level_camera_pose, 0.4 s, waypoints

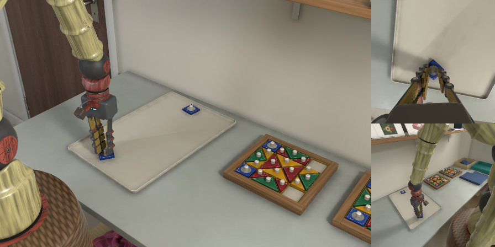R -241 795 1056, 1 100 0, 90 0 -44, 23. Base. Camera 832, 0 56 83, 100 -1 0
R440699514501600500590500456023 B500500500

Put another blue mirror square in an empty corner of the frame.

R440699514501600500590500456008
